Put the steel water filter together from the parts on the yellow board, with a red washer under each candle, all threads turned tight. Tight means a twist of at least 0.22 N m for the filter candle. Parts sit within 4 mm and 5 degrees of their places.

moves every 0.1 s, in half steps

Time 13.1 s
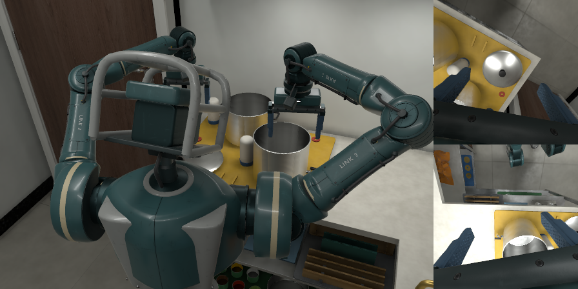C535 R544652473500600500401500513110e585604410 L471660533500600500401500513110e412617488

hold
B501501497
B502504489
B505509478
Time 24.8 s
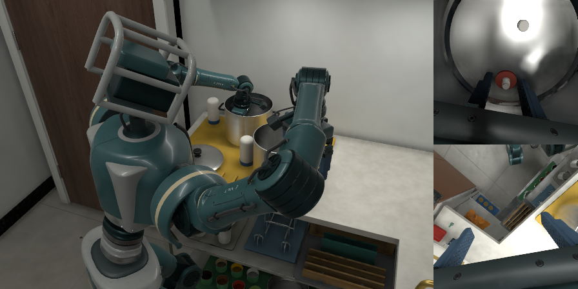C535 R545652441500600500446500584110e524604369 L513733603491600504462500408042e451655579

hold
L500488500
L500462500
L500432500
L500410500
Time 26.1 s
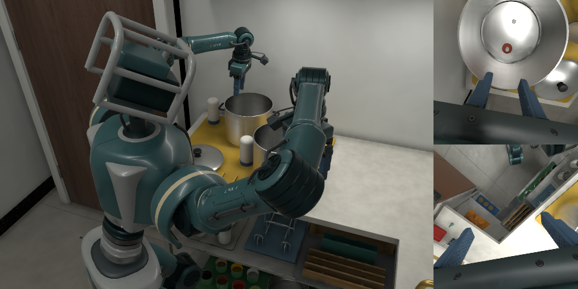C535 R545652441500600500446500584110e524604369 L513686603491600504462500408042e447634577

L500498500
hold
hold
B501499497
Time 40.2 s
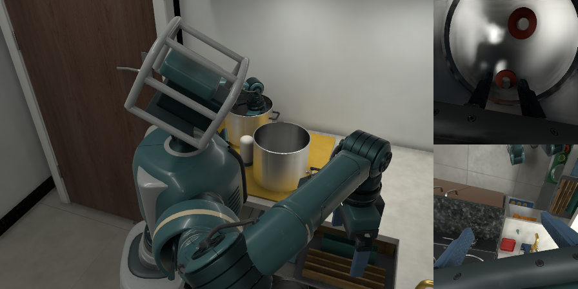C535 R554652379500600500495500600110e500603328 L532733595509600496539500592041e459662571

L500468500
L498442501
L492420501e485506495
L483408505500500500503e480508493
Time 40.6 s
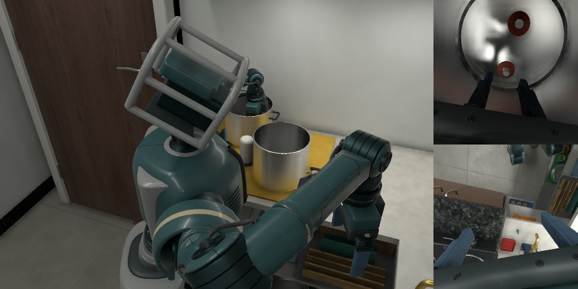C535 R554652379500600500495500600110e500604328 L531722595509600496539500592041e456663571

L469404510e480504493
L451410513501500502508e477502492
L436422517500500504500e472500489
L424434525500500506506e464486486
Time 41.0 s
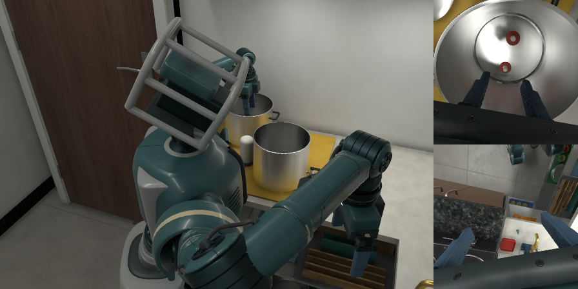C535 R554652379500600500495500600110e500604328 L522702598508600497539500592051e451664569

L420442536502500506500e459466484
L419446545502500506506e463450487
L424448551502500506500e475442486
L429448560502500506506e485436489
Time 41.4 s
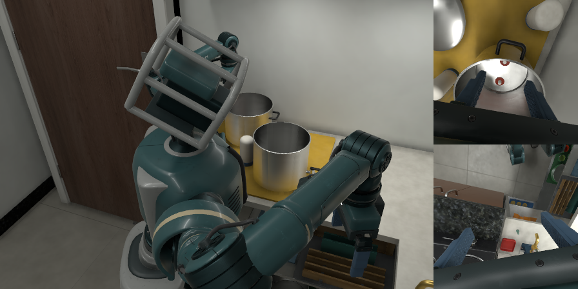C535 R554652379500600500495500600110e500604328 L505690607504600498539500592063e443654565

L433450565502500506500e497434493
L436452568502500506504e509432496
L443454569502500506500e519442499
L451460562e525458503
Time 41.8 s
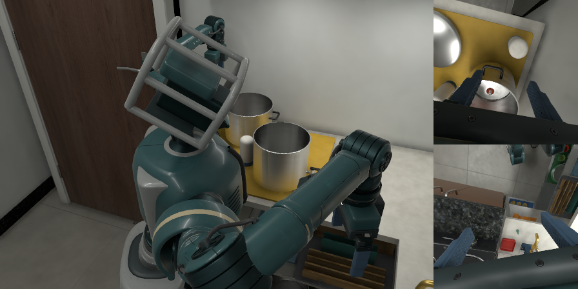C535 R554652379500600500495500600110e500603328 L492681619501600499539501592073e445640564

L464470551e526474505
L476482533503500501500e517486504
L491492514e507492502
hold
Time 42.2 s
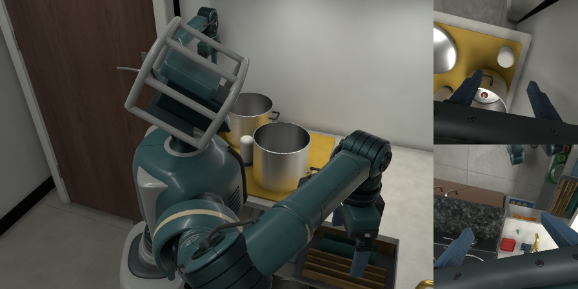C535 R554652379500600500495500600110e500604328 L485675628500600500539500592073e449636565

hold
hold
hold
L500522500
L502544499
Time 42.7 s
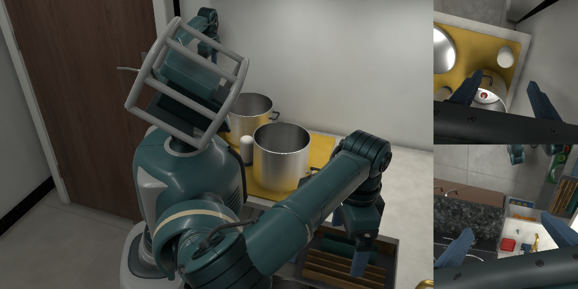C535 R554652379500600500495500600110e500604328 L485676628499600500539500592073e448637565

L504562499
L504572499500500500497
L504580500
L504580500
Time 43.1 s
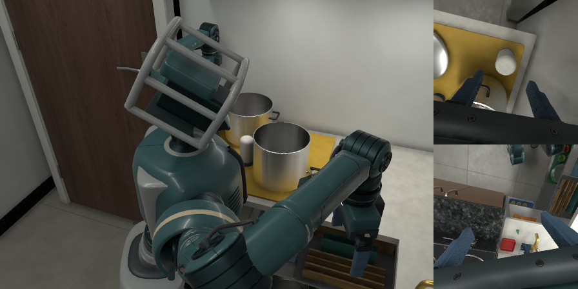C535 R554652379500600500495500600110e500604328 L486689628499600500539500592070e446640565

L504578499e498524505
L502574499e496524501
L500570500
L500566500
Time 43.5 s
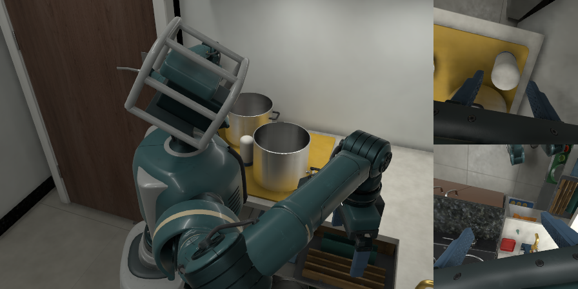C535 R554652379500600500495500600110e500604328 L487708628499600500539500592070e446645566

L500556500
L500544500
L500524500
hold
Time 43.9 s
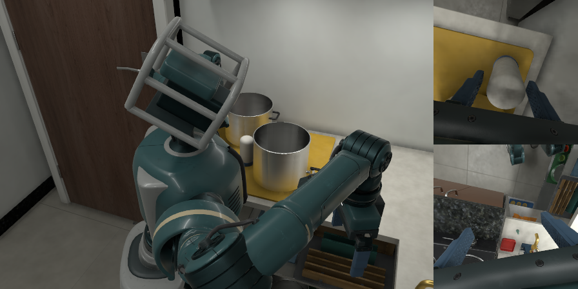C535 R554652379500600500495500600110e500604328 L487718628500600500539500592070e447647567

hold
L500498500500500500469
hold
hold
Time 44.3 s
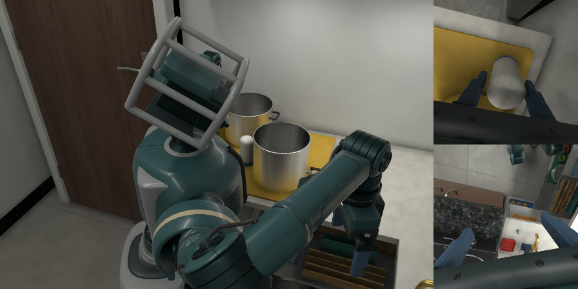C535 R554652379500600500495500600110e500604328 L487717628500600500539500592060e447647567

hold
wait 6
L498500501
hold
hold
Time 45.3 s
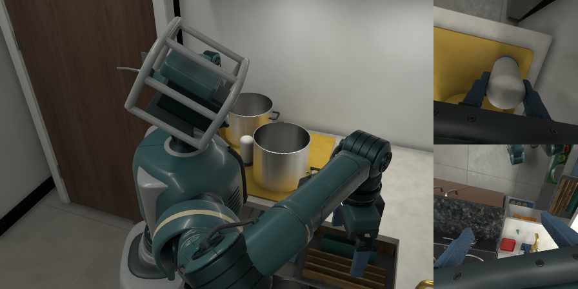C535 R554652379500600500495500600110e500604328 L487717628500600500539500592051e447647567

hold
L500480500
L500456500
L500428500e491488493
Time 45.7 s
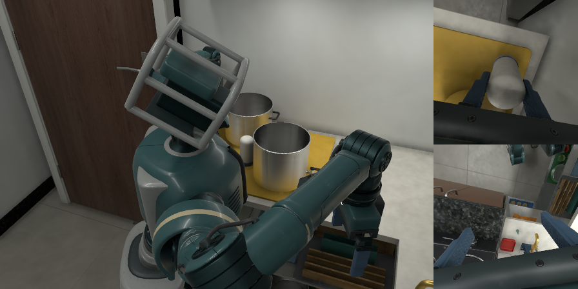C535 R554652379500600500495500600110e500604328 L487711628499600500539500592051e447645566

L500410500e493486494
L500402500
L501400497500498500500
L506400493
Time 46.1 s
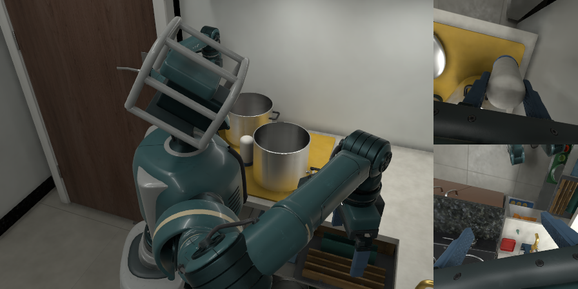C535 R554652379500600500495500600110e500604328 L487690628500600500538500592051e446641565

L515404488500498500500
L533420470e508482499
L550440452e502478493
L564466438500498500500e501470491
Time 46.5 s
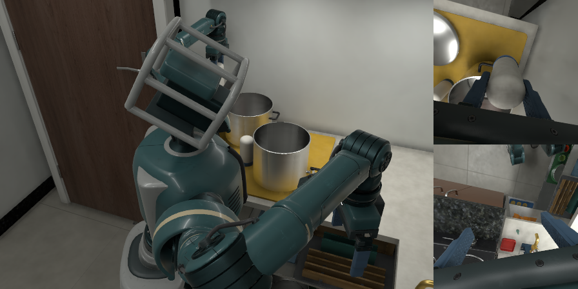C535 R554652379500600500495500600110e500604328 L495674621499600501537499593051e448636565

L570488432
L572498431
L567500435
L556500446
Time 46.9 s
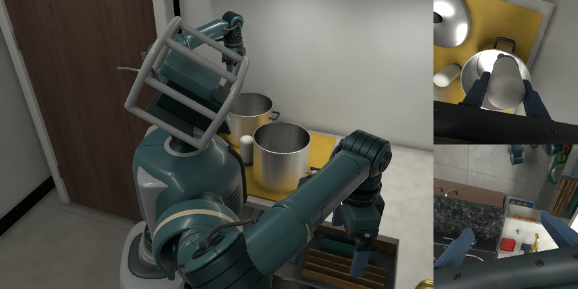C535 R554652379500600500495500600110e500604328 L508674608499600501537499593051e449632564

L540500461
L522500479
hold
hold
hold
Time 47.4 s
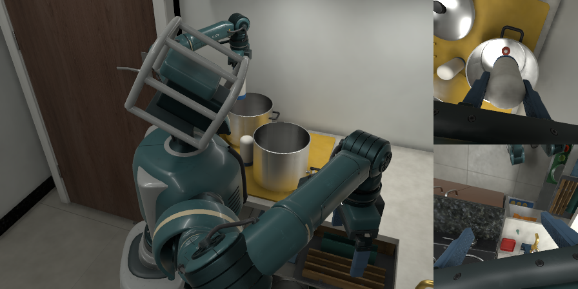C535 R554652379500600500495500600110e500604328 L513674603499600501537500593051e450632565

L500522500
L498546501
L497574503
L497592503e493518503
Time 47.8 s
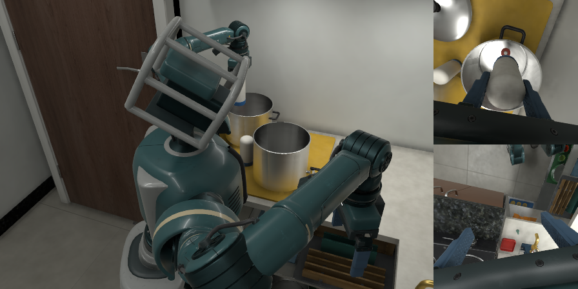C535 R554652379500600500495500600110e500604328 L513681603499600501537500593051e449634565

L498602501e498520505
L498598501e502516506
L497580499500498500500e504512505
L499558498
